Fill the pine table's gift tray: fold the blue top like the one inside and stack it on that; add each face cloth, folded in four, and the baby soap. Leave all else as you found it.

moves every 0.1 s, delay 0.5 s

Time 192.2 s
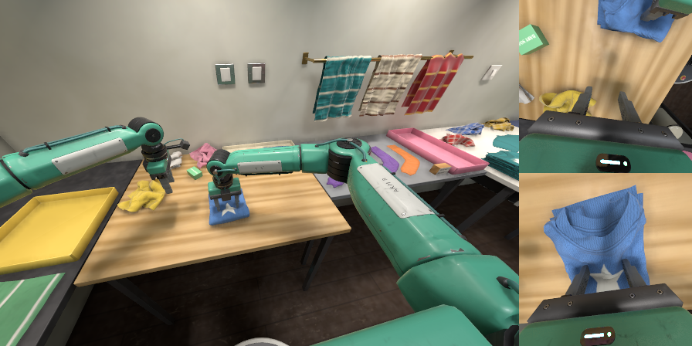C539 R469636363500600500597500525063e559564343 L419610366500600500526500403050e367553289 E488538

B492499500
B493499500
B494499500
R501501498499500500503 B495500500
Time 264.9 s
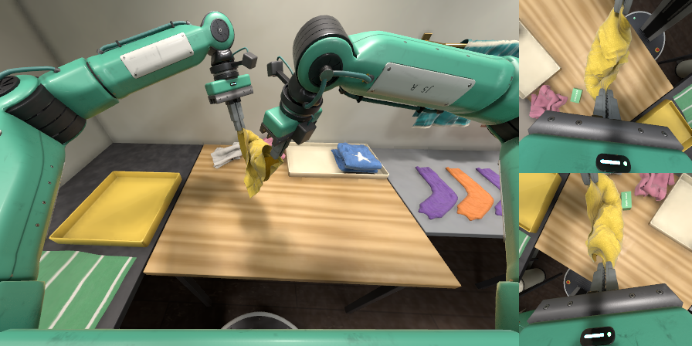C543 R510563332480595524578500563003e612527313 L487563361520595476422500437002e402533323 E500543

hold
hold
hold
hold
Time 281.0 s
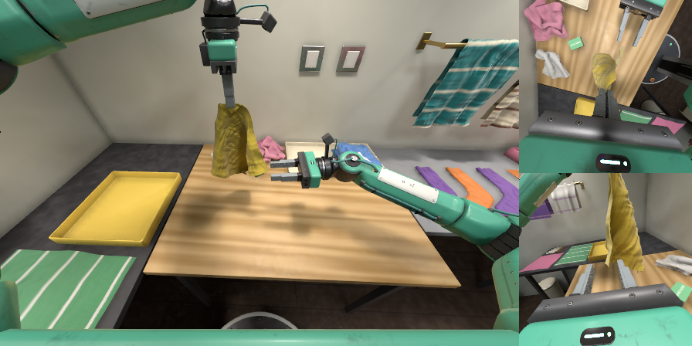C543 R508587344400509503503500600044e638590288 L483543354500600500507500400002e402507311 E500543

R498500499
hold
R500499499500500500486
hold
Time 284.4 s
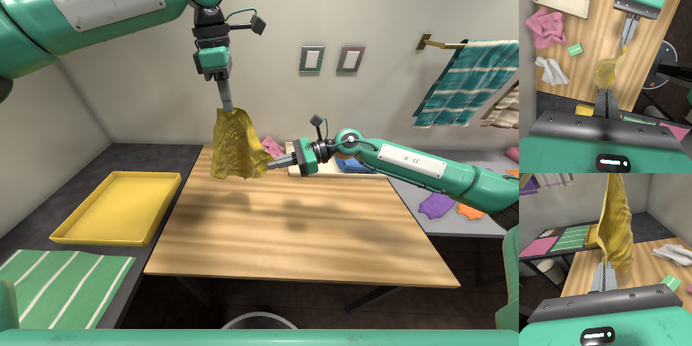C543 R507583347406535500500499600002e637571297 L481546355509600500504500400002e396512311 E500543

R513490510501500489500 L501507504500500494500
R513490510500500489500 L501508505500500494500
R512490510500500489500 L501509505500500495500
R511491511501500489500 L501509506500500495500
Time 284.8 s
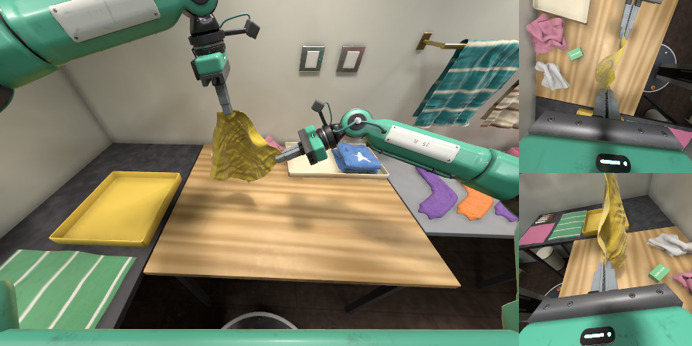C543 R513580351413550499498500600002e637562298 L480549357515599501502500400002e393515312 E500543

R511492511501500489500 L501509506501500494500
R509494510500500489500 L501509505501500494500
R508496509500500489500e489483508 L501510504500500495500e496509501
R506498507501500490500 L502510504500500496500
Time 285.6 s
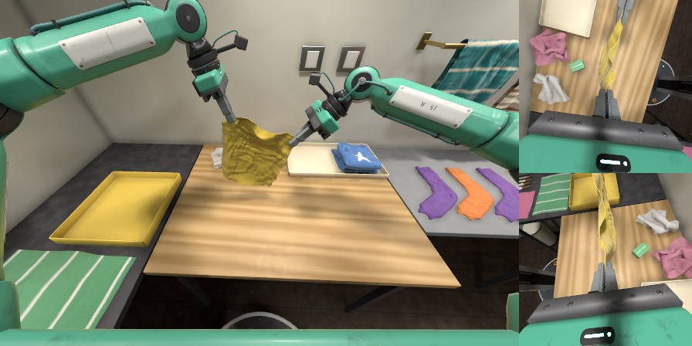C543 R524573360434575499498500600002e632547302 L482557362531595501501500400002e387525313 E500543

R504500506500500493500 L502513505501500497500
R503499506501500493500 L502512504500500497500
R503499505501500493500 L501512504500500497500
R503500504500500493500 L501510504501500497500
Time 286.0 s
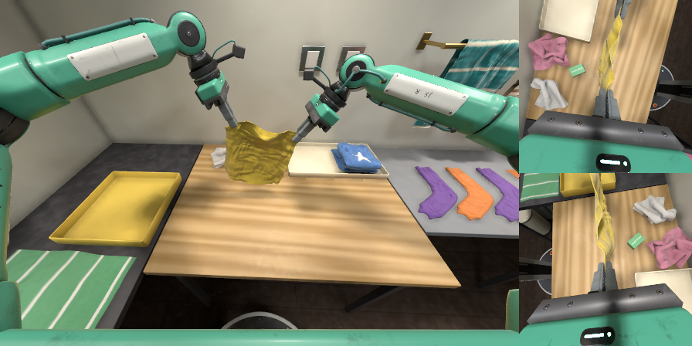C543 R527573364444583499498500600002e628542305 L483562364537593500501500400002e386529314 E500543

R503499504500500493500 L501509503500500497500e499507501
R502499503501500494500 L501507502500500497500
R501499502501500494500 L501504502500500497500
R501499500500500496500
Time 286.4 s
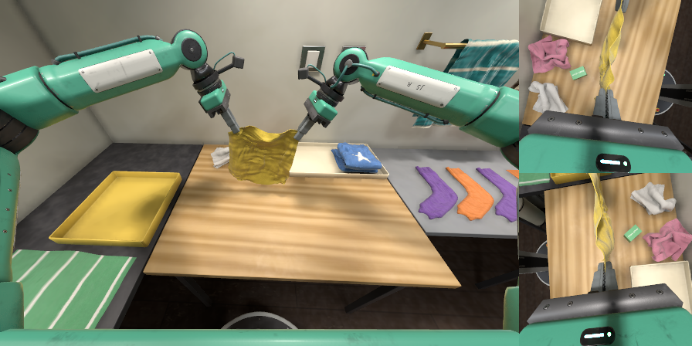C543 R529573367454589499498500600002e625539307 L483568367541591501502500400002e385533314 E500543

R500499499 L500500499
hold
hold
hold
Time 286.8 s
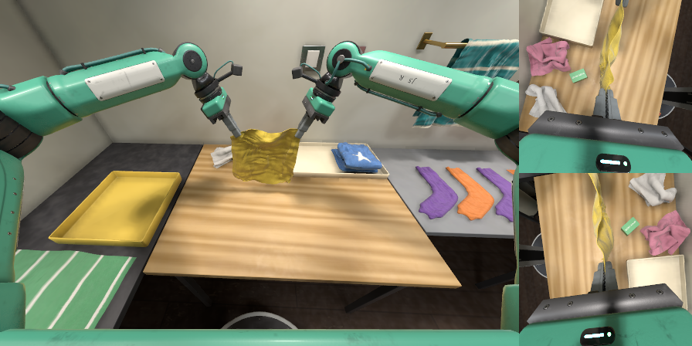C543 R530573369462592499498500600002e621535309 L484572368545589501502500400002e384536315 E500543

hold
hold
hold
hold
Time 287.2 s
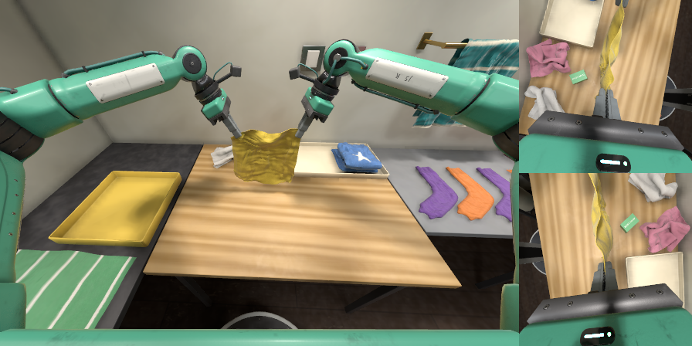C543 R531573370466594500498500600002e620534310 L484573369546589501501500400002e384537315 E500543

hold
R500502499501500500500 L499502499502500500500
R500506498503500500500 L499506498503500500500
R501509498503500500500 L499509498503500500500
R502511498503500500500 L499511498503500500500
R501513498503500500500 L499513498503500500500
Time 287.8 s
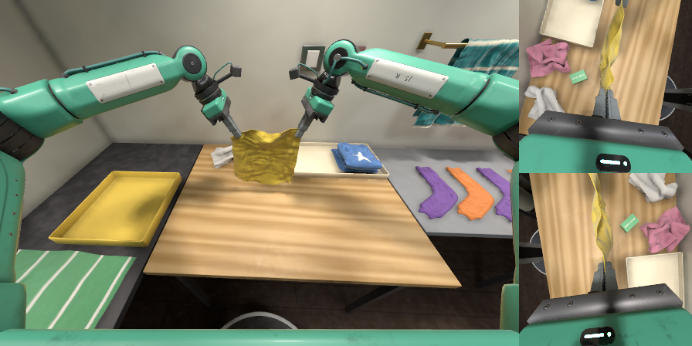C543 R531573370466594500498500600002e620534310 L484573369546589501502500400002e384537315 E500543

R501514497503500500500e504503498 L499514497503500500500
R501513497503500500500 L499513497503500500500
R501512496503500500500 L499512496503500500500
R500512495503500500500 L500512495503500500500
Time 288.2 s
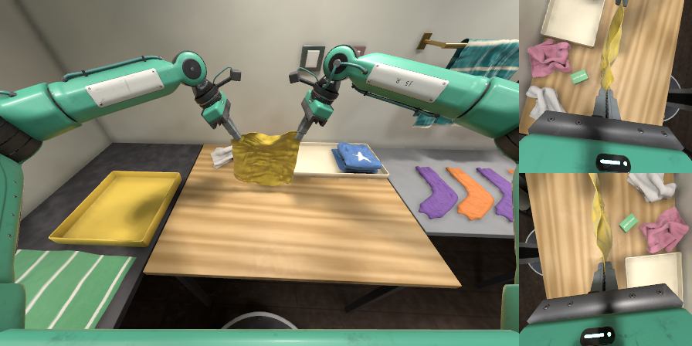C543 R531575370466594502498497600002e621535309 L484576369546589503501503400002e383538314 E500543

R500511493503500500500 L500511493503500500500e495503497
R501511490503500500500 L500511490503500500500e494501496
R500511487503500500500 L500510487504500500500
R500511485504500500500 L500510485504500500500
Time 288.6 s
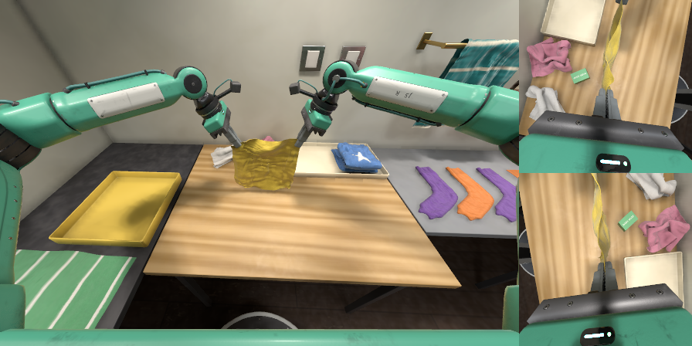C543 R531582369466594507498492600002e624537308 L483582368546588507501507400002e380541313 E500543

R500511483504500500500 L500511484503500500500
R501511482503500501500 L500511482503500500500
R501511482503500501500 L500511482503500500500
R500511482503500500500 L500511482503500500500
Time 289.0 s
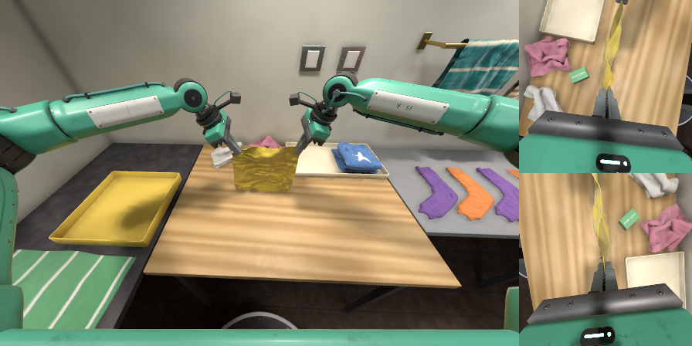C543 R531587366466593511498488599002e626539306 L483588365547588511501512401002e378542312 E500543

R500511483503500500500 L500512483503500500500
R500512484 L500512484
R501513484 L501513484500500500500e497503498
R501514482 L501514482e497503498
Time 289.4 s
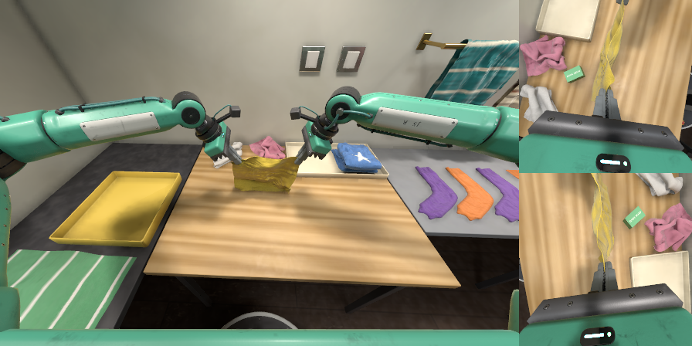C543 R532593360466593516499483599002e631541303 L484593359547587516501517401002e374544309 E500543

R500514481499500500500 L500514481499500500500e497505498
R500514481 L500515481
R500515481 L500516481
R500516481 L500516481
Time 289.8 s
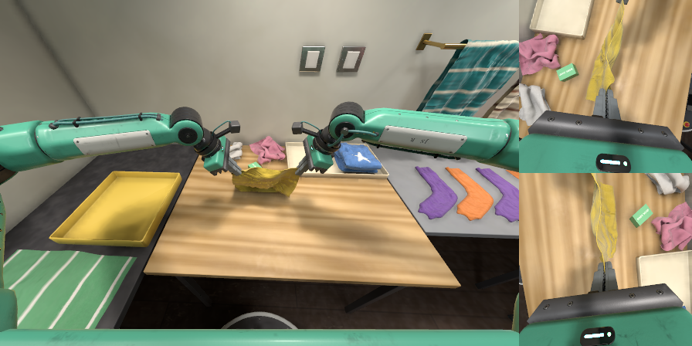C543 R532598353465592519499479598002e634544300 L484598352547586519501521402002e372546307 E500543

R500515482499499500500e502504498 L500515482499500500500
R501514483 L500514483
R501512484 L500513484
R500511485499500500500 L501511486
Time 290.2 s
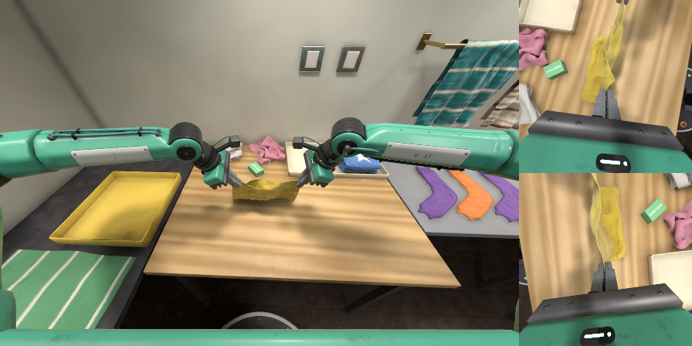C543 R532605345465592518499480598002e636546298 L484605344547587518501520402002e370548306 E500543

R500510487 L501510487499500500500
R500508490 L500508490
R500505493 L500505493e502499501
R500502495 L500502496e501497501
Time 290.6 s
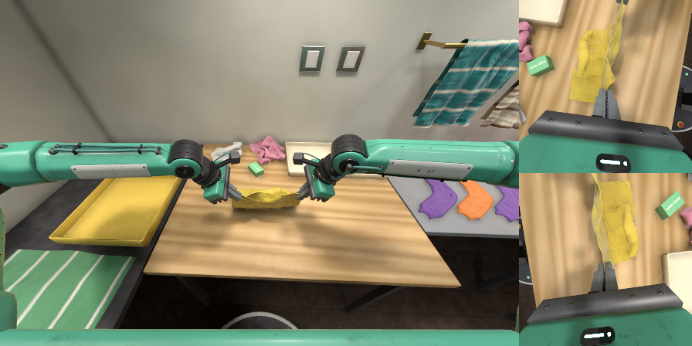C543 R532611338465592517498481598002e638548296 L484612337547587517501519402002e369551306 E500543

Le502500501
hold
L500499499
hold
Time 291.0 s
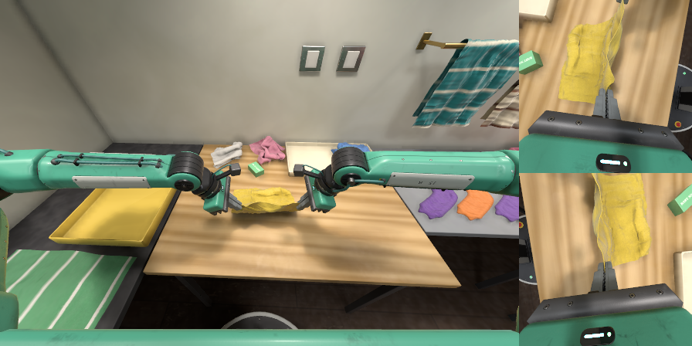C543 R532616333465592516498482598002e639551295 L484616332547587516501518402002e368554305 E500543

hold
hold
hold
hold
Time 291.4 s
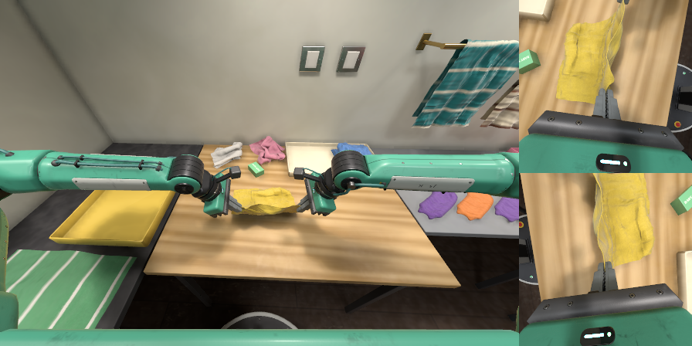C543 R532617331465592516498482598002e639551295 L484617331547587516501518402002e368553306 E500543

R499499503496500499500 L500498503496500501500
R499498507493500498500 L499498507493500503500
R498497511492500499500 L497498512492500504500
R498496513491500499500 L496497513491499503500
R498496515491500498500 L496496514491499503500
R497497516492500498500 L496496516492500503500
R497498516492500499500 L497497516492500503500
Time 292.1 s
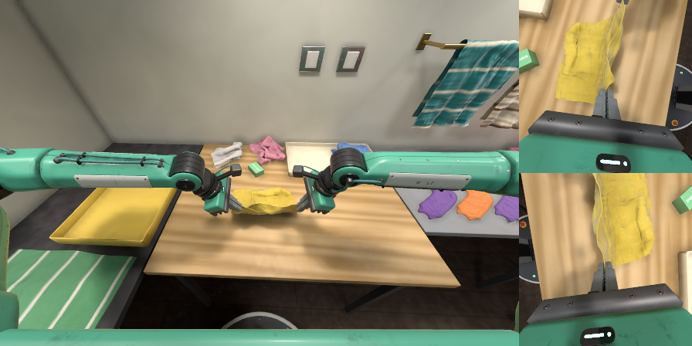C543 R532617333466593512498486599002e638551296 L484617332545588513501514401002e369553306 E500543

R499498515492501499500 L498498515491500503500
R500500515492501499500e488500511 L499500515491500502500
R500502515492500499500e485501513 L500502515492500501500
R500504516491500500500 L499505515492500500500
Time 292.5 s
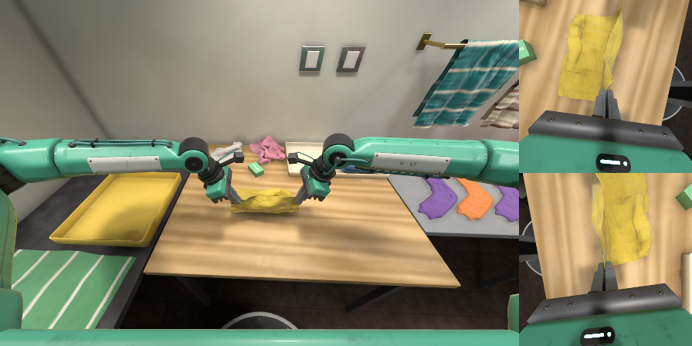C543 R531616339468595500498500600002e634550301 L482616338541591501501501400002e372552309 E500543

R499507515491500500500 L499507515492500500500
R499509515492500500500 L499510515492499500500
R499510514492500500500 L500510515492499500500
R500510513492500499500 L500510513492500500500e514509510
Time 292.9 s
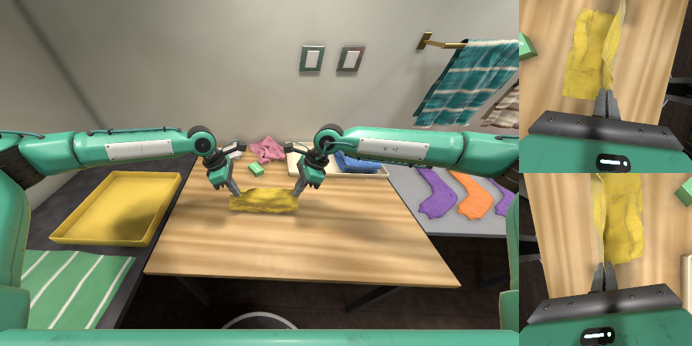C543 R531616346470594488499512599002e629550306 L482616345537592489501487401002e377552312 E500543

R500511512492500499500 L500510511492500500500e514507509
R500511510494500500500 L499511510493500500500
R500512509495500500500 L499513509495500500500
R500513509495500500500 L500514509496500500500
